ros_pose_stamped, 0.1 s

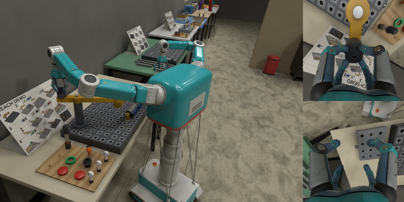R 395 -315 180, 0 1 -100, 54 84 1, 80, tips 0 -47 123, 47 0 123, 0 47 123, -47 0 123. L 494 530 259, 1 1 -100, -99 -13 -1, 37, tips 0 26 123, 24 0 123, 0 -25 123, -26 0 124. Base. Camera -593 1094 868, 52 -69 -50, -77 -63 7
right_pose: {position: {x: 0.3951, y: -0.3149, z: 0.1799}, orientation: {x: 0.282, y: 0.959, z: 0.003, w: 0.001}}
right_gripper: {position: 0.0804}
right_thumb: {thumb_x: 0.0000, thumb_y: -0.0467, thumb_z: 0.1233}
right_index: {index_x: 0.0469, index_y: 0.0000, index_z: 0.1227}
right_middle: {middle_x: 0.0000, middle_y: 0.0471, middle_z: 0.1229}
right_ring: {ring_x: -0.0472, ring_y: 0.0000, ring_z: 0.1230}
left_pose: {position: {x: 0.4942, y: 0.5298, z: 0.2590}, orientation: {x: -0.751, y: 0.660, z: -0.002, w: 0.006}}
left_gripper: {position: 0.0374}
left_thumb: {thumb_x: 0.0000, thumb_y: 0.0262, thumb_z: 0.1229}
left_index: {index_x: 0.0245, index_y: 0.0000, index_z: 0.1230}
left_middle: {middle_x: 0.0000, middle_y: -0.0245, middle_z: 0.1232}
left_ring: {ring_x: -0.0262, ring_y: 0.0000, ring_z: 0.1236}
base: {forward: 0.0000, left: 0.0000, turn_left: 0.000}

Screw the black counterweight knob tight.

right_pose: {position: {x: 0.3951, y: -0.3150, z: 0.1799}, orientation: {x: 0.282, y: 0.959, z: 0.003, w: 0.001}}
right_gripper: {position: 0.0803}
right_index: {index_x: 0.0474, index_y: 0.0000, index_z: 0.1226}
right_middle: {middle_x: 0.0000, middle_y: 0.0470, middle_z: 0.1228}
right_ring: {ring_x: -0.0473, ring_y: 0.0000, ring_z: 0.1229}
left_pose: {position: {x: 0.4941, y: 0.5291, z: 0.2597}, orientation: {x: -0.750, y: 0.662, z: -0.002, w: 0.005}}
left_gripper: {position: 0.0411}
left_thumb: {thumb_x: 0.0000, thumb_y: 0.0288, thumb_z: 0.1229}
left_index: {index_x: 0.0270, index_y: 0.0000, index_z: 0.1230}
left_middle: {middle_x: 0.0000, middle_y: -0.0271, middle_z: 0.1232}
left_ring: {ring_x: -0.0287, ring_y: 0.0000, ring_z: 0.1235}
